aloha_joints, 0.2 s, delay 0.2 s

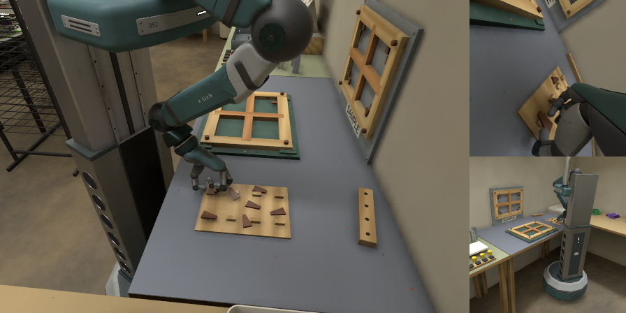R joints -9 107 128 -96 -29, 224 24 813, 16 -26 -95, 85 53 0, 13, tips 17 27 106, 17 67 107, 6 43 74. Torso joints 900. Base. Camera 586 -389 1366, -45 65 -62, 82 58 1
[-0.164, 1.871, 2.240, -1.676, -0.498, 0.14, 0.017, 0.027, 0.106, 0.017, 0.067, 0.107, 0.006, 0.043, 0.074, 0.900, 0.000, 0.000, 0.000]

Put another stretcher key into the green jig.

[-0.164, 1.873, 2.239, -1.675, -0.498, 0.07, 0.018, 0.032, 0.106, 0.018, 0.062, 0.108, 0.006, 0.044, 0.075, 0.900, 0.000, 0.000, -0.001]
